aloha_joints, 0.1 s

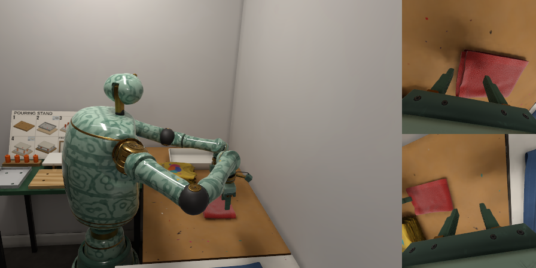R joints 84 72 -74 118 -123 100 30, 445 -319 169, 13 14 -98, -25 -95 -17, 49. L joints 77 -1 -67 49 103 -104 -119, 573 -20 60, -7 -21 -98, -28 -93 22, 68. Torso joints 299. Base. Camera -174 -1295 878, 42 84 -34, 90 -42 7
[1.337, -0.015, -1.178, 0.860, 1.792, -1.815, -2.080, 0.62, 1.472, 1.262, -1.293, 2.061, -2.150, 1.745, 0.515, 0.44, 0.299, 0.000, 0.000, 0.000]

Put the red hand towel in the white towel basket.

[1.320, -0.036, -1.190, 0.825, 1.748, -1.780, -2.100, 0.59, 1.472, 1.262, -1.293, 2.062, -2.150, 1.745, 0.515, 0.44, 0.299, 0.000, 0.000, 0.000]
